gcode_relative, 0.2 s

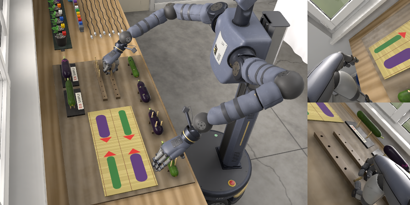R 632 -249 795, 6 10 -99, 82 57 11, 5, tips 18 33 106, 18 62 108, 6 43 74, -10 40 66, -21 40 59. L 430 510 973, 0 0 -100, -97 -22 0, 96, tips 15 12 123, 21 -106 124, 4 -106 125, -13 -107 122, -28 -104 102. Base. Camera 653 1295 2042, -13 -71 -69, -99 12 6

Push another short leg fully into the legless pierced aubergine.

T1 G91 G1 X0.0 Y0.0 Z0.0 A0.0 B0.0 C0.0 S0.0
T1 M100 (thumb) 0.0 2.0 0.0
T1 M100 (index) 0.5 -2.4 -0.4
